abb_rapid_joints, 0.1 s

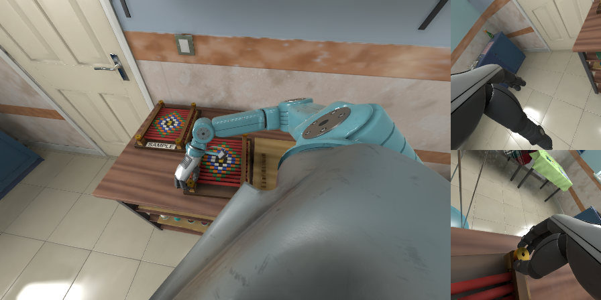R joints 38 57 -57 111 83 -56 -44, 367 -192 877, -1 -1 -100, 13 99 -1, 19, tips 14 30 124, 24 64 125, 6 64 124. L joints 119 94 -104 142 68 -73 52, 367 336 1105, 0 0 -100, -100 0 0, 96, tips 15 12 123, 21 -106 124, 4 -106 125. Torso joints 366. Base. Head -52 51. Camera 96 -60 1416, 39 -49 -78, -78 -62 0
T_ROB_R: MoveAbsJ [37.8,56.9,-57.0,110.8,82.6,-55.6,-44.5], vmax, fine, tool0;
T_ROB_R: g_MoveTo 19.3;
T_ROB_R: Set_thumb [13.6,30.1,123.9];
T_ROB_R: Set_index [24.1,64.4,125.3];
T_ROB_R: Set_middle [5.5,64.4,124.4];
T_ROB_L: MoveAbsJ [118.8,93.5,-104.4,142.5,68.2,-73.0,52.2], vmax, fine, tool0;
T_ROB_L: g_MoveTo 96.0;
T_ROB_L: Set_thumb [15.1,12.0,123.1];
T_ROB_L: Set_index [21.2,-105.7,124.2];
T_ROB_L: Set_middle [4.1,-106.2,125.3];
Set_torso [366.1];
Set_base [0.0,0.0,0.0];
Set_head [-51.6,51.3];

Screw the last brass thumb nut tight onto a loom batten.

T_ROB_R: MoveAbsJ [21.2,56.4,-43.6,121.4,55.7,-52.4,-8.1], vmax, fine, tool0;
T_ROB_R: g_MoveTo 4.9;
T_ROB_R: Set_thumb [17.6,45.1,118.9];
T_ROB_R: Set_index [22.1,55.4,122.3];
T_ROB_R: Set_middle [5.5,58.4,122.4];
T_ROB_L: MoveAbsJ [118.7,93.6,-104.4,142.5,68.1,-73.0,52.1], vmax, fine, tool0;
Set_head [-51.5,51.3];
